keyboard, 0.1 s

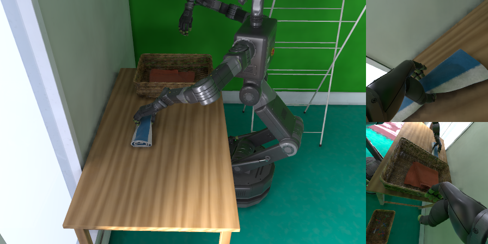R 35 838 2049, 4 100 8, -37 9 -92, 55, tips 15 12 125, 21 82 126, 4 82 126, -13 82 122, -27 84 109. L -207 1045 1319, -16 99 1, 99 16 -3, 66, tips 15 -11 125, 21 -104 125, 4 -79 126, -13 -79 122, -28 -81 109. Base. Camera 1080, 0 62 78, 100 0 0

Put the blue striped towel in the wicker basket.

L> r1 x5 middle 0 1 0 ring 0 1 0 little 0 1 0
